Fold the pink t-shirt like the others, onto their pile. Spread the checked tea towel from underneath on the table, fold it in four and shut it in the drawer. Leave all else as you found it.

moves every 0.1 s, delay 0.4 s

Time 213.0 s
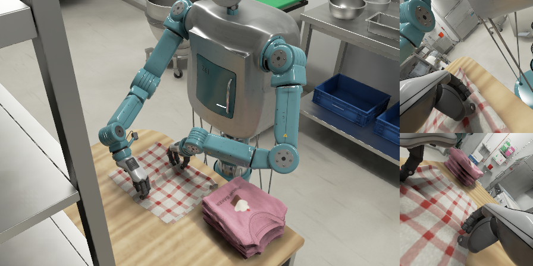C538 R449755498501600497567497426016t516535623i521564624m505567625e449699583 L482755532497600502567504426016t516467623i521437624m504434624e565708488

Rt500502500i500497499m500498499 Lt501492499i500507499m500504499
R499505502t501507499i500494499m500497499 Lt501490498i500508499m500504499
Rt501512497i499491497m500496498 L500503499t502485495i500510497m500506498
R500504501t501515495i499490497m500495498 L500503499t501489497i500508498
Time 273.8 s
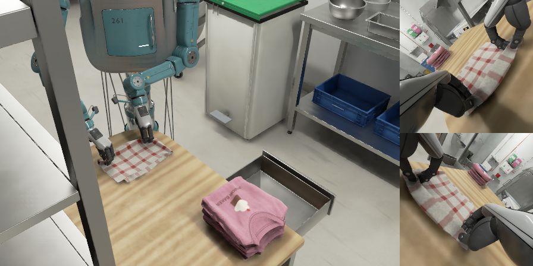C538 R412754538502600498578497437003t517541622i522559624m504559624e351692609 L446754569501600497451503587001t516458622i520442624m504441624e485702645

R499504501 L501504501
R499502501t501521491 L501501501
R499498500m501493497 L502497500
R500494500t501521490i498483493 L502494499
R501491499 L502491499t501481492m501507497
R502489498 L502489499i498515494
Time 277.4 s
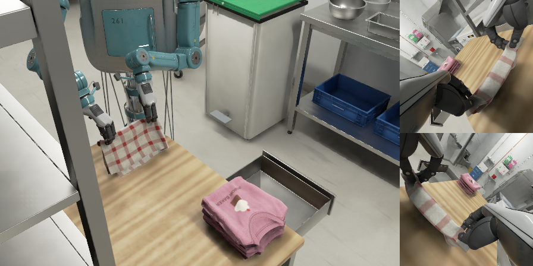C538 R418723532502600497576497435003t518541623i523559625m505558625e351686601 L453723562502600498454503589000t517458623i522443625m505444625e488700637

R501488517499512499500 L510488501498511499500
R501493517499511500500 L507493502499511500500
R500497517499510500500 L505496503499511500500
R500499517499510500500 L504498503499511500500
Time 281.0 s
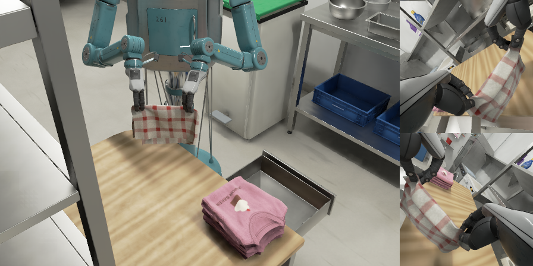C538 R447710562499599489509489401003t515541623i523557625m505559625e396697635 L493710559499599490529510595000t518459623i524444625m505444625e557696623

B504570460
Rm500491496 B504571460
R499500499 B504572459
B504572459
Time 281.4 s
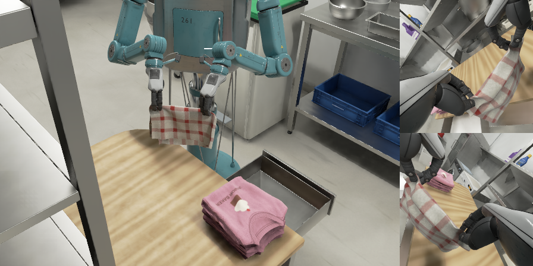C538 R464710563498599489498489401003t515541623i523557625m505559625e422697641 L509710554498599490540510591000t518459623i524444625m505444625e580696610

B504572459
B503572459
B503571459
B504570460
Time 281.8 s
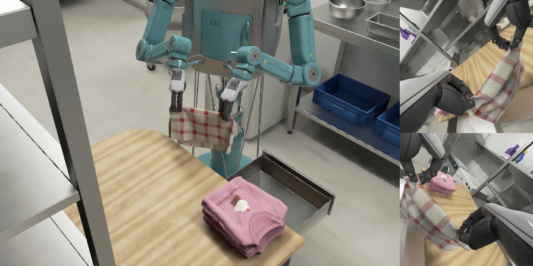C538 R483710560497599490485489402002t514541623i523557625m504559625e451697643 L527710546497599490551510585000t518459623i524444625m505444625e604696593

B504569461
B503568461
B503566462
B503563464
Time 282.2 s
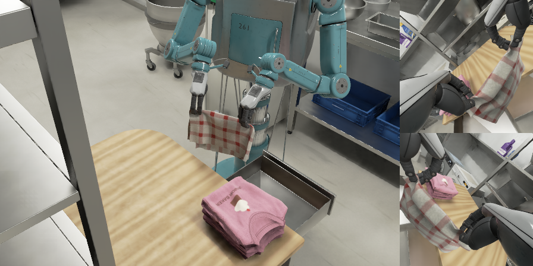C538 R501710556495599490473489404002t514541623i523557625m504559625e480697642 L543710536495599491562510578000t518459623i524444625m505444625e625696573

B503561466
B503558467
B502555468
B502552470
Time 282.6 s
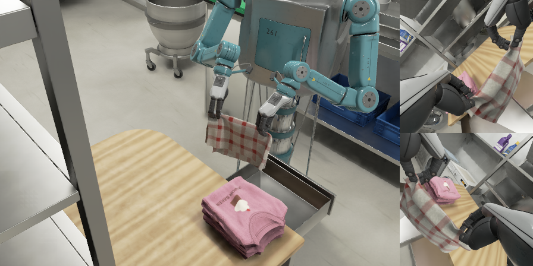C538 R518710550494599491461489408002t514541623i523557625m504559625e507697638 L557710525494599491571510570000t518459623i524444625m505444625e643696551

B502549472
B502545475
B501541477
B501537479
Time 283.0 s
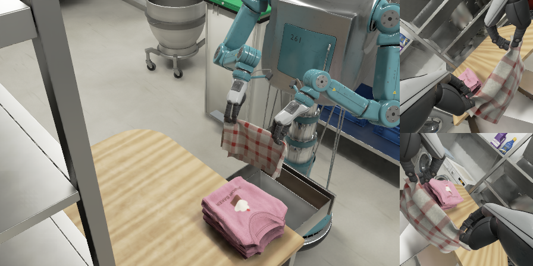C538 R532710542493599492452489413002t514541623i523557624m504559625e530697632 L568710514493599492578510562000t518459623i524444625m505444625e656696531

B501532481
B501528484
B500524487
B500519490
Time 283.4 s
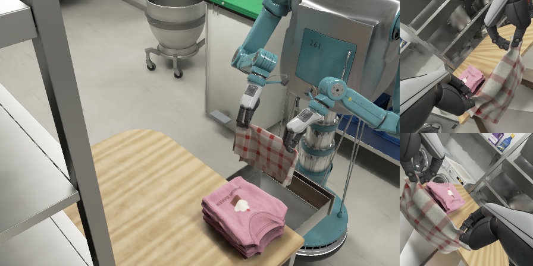C538 R542710536493599492445490417002t514541623i523556624m504559625e548697625 L575710504493599493583510555000t519459623i524444625m505444625e665696515

B500514492
B500509494
hold
hold
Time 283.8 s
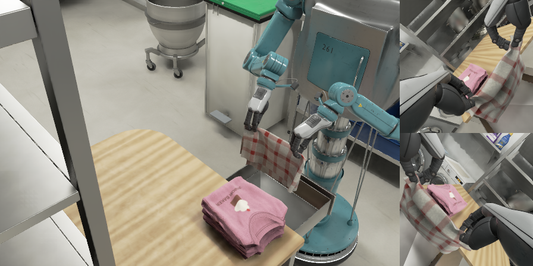C538 R548710531492599493441490420002t514541623i523556624m504559625e558697620 L580710498492599493585510551000t519459623i524444625m505444625e670696504

hold
hold
hold
hold
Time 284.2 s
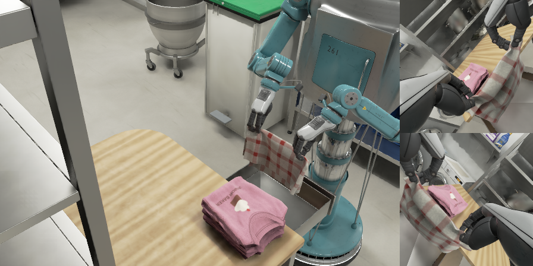C538 R550710530492599493439490421002t513541623i523556624m504560625e562697618 L581710496492599493586510550000t519459623i524444625m505444625e671696500

hold
hold
hold
hold
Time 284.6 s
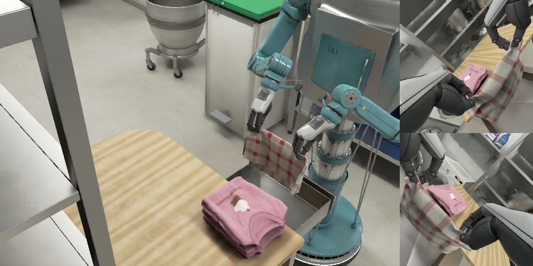C538 R550710530492599493439490421002t513541623i523556624m504559625e562697618 L581710497492599493586510550000t519459623i524444625m505444625e671696500

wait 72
Rt505522490
hold
hold
hold
hold
hold
hold
hold
hold
R498502498 L498502498
R497505496 L497505496
R496506494 L496506494499500501500
R496506494499500501500 L495507493
